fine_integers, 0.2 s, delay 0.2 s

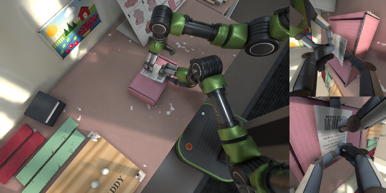R 535 -18 82, 1 62 -78, 1 78 62, 0, tips 0 3 142, 12 9 146, -12 8 146. L 463 -12 102, 81 -4 -59, -59 3 -81, 21, tips 0 22 145, 12 -17 146, -12 -17 147. Base. Camera 358 321 826, 18 -27 -95, -89 -46 -3
53527,-1820,8220,211,29610,10315,0,0,287,14199,1152,853,14647,-1151,839,14650,46287,-1175,10155,-16192,17007,-8696,2118,0,2154,14488,1152,-1669,14608,-1152,-1677,14679,0,0,0

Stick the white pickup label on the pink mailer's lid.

53461,-1704,7616,251,29652,10253,0,0,217,14236,1151,187,14453,-1152,337,14464,45590,-1115,10421,-16500,17328,-8338,1871,0,1840,14493,1151,-1683,14603,-1151,-1735,14677,-6,12,-3
